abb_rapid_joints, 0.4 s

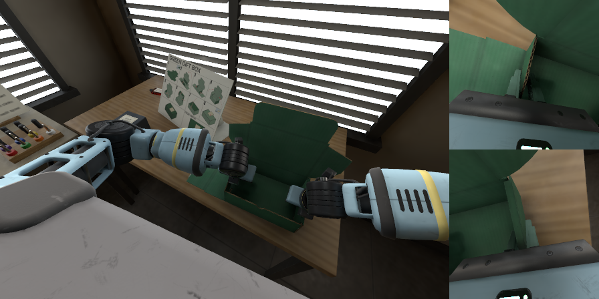R joints 120 25 -125 115 53 -63 109, 478 -117 22, 41 -2 -91, -7 -100 0, 9. L joints 91 31 -90 108 45 -82 82, 503 103 18, 39 1 -92, 2 -100 0, 16. Torso joints 428. Base. Head 22 48. Camera 175 29 536, 62 25 -74, 37 -93 0
T_ROB_R: MoveAbsJ [120.4,25.0,-125.3,115.2,53.2,-63.1,108.5], vmax, fine, tool0;
T_ROB_R: g_MoveTo 8.9;
T_ROB_L: MoveAbsJ [91.5,30.7,-89.7,108.4,45.3,-81.8,82.1], vmax, fine, tool0;
T_ROB_L: g_MoveTo 16.2;
Set_torso [428.2];
Set_base [0.0,0.0,0.0];
Set_head [22.0,48.1];

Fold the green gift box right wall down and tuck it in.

T_ROB_R: MoveAbsJ [120.3,25.3,-125.1,115.0,53.1,-63.0,108.3], vmax, fine, tool0;
T_ROB_R: g_MoveTo 0.0;
T_ROB_L: MoveAbsJ [98.2,32.7,-84.6,113.4,54.7,-87.7,81.0], vmax, fine, tool0;
Set_base [0.1,0.1,0.0];
